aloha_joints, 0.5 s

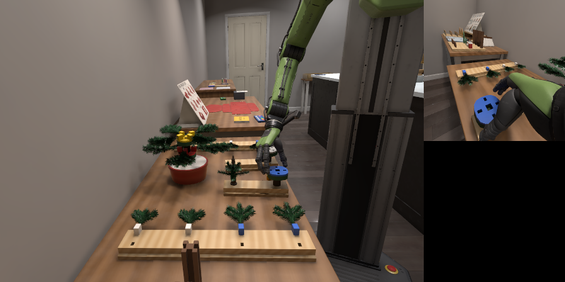R joints -41 23 88 0 58, 227 -289 815, 26 33 -91, 88 -46 8, 89, tips 15 -5 125, 24 99 126, 7 99 125, -10 40 66. Torso joints 900. Base. Camera 975 -154 1170, -85 -42 -32, -43 90 -5
[-0.714, 0.406, 1.543, 0.000, 1.013, 0.93, 0.015, -0.005, 0.125, 0.024, 0.099, 0.126, 0.007, 0.099, 0.125, -0.010, 0.040, 0.066, 0.900, 0.000, 0.000, 0.000]

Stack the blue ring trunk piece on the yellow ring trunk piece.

[-0.673, 0.359, 1.484, 0.021, 0.961, 0.92, 0.015, -0.005, 0.125, 0.024, 0.098, 0.126, 0.007, 0.099, 0.125, -0.010, 0.040, 0.066, 0.900, 0.000, 0.000, 0.000]
